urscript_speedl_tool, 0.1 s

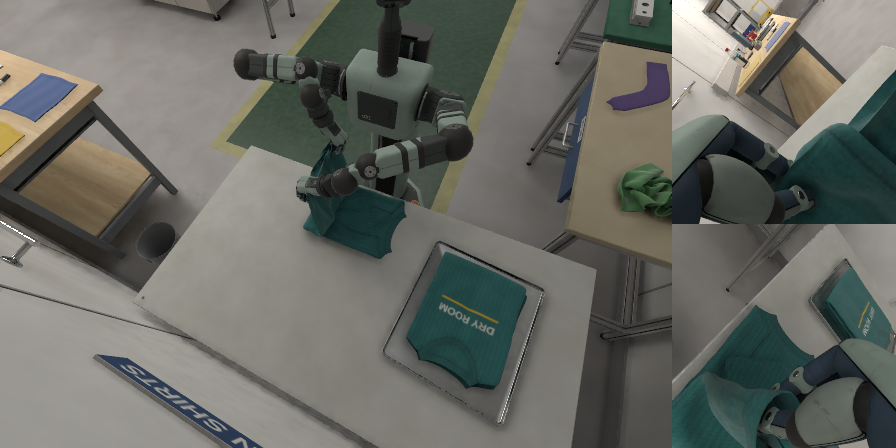R -63 814 710, -19 98 9, 82 21 -53, 0, tips 13 31 105, 18 43 106, 3 43 106, -11 39 103. L -150 814 532, -22 97 11, 91 24 -34, 1, tips 14 -29 104, 18 -42 106, 4 -42 106, -11 -39 103. Base. Camera 1859, -7 89 46, 100 8 0

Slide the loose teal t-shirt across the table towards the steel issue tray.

speedl(in_tool([-0.013, -0.171, 0.012, -0.12, 0.06, -0.01]), a=5) # right
rq_move(255) # right
set_thumb([0.000, 0.000, 0.000]) # right
set_index([0.000, 0.000, 0.000]) # right
set_middle([0.000, 0.000, 0.000]) # right
set_ring([0.000, 0.000, 0.000]) # right
speedl(in_tool([0.021, -0.176, 0.008, -0.16, 0.00, 0.03]), a=5) # left
rq_move(255) # left
set_thumb([0.000, 0.000, 0.000]) # left
set_index([0.000, 0.000, 0.000]) # left
set_middle([0.000, 0.000, 0.000]) # left
set_ring([0.000, 0.000, 0.000]) # left
set_base([0.000, 0.000, 0.00])
